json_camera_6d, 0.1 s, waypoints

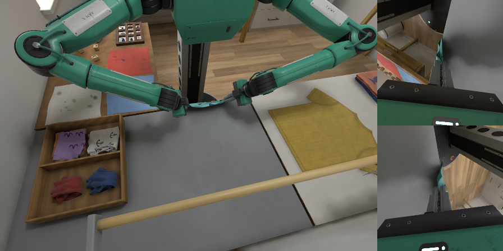R -20 -91 837, 29 2 96, -20 -98 8, 3. L 190 -131 867, -53 17 83, 20 98 -7, 3. Base. Camera 719, 3 -52 -85
{"right": {"position": [-0.020, -0.091, 0.837], "rotation": [-0.937, 0.217, 0.275, -0.201, -0.976, 0.084], "gripper": 0.003}, "left": {"position": [0.190, -0.131, 0.867], "rotation": [0.823, -0.126, 0.554, 0.200, 0.977, -0.074], "gripper": 0.003}, "base": [0.000, 0.000, 0.000]}

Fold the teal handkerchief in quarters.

{"right": {"position": [-0.012, -0.054, 0.826], "rotation": [-0.936, 0.215, 0.278, -0.201, -0.976, 0.080], "gripper": 0.004}, "left": {"position": [0.198, -0.095, 0.857], "rotation": [0.823, -0.127, 0.554, 0.201, 0.977, -0.076], "gripper": 0.004}, "base": [0.000, 0.000, 0.000]}
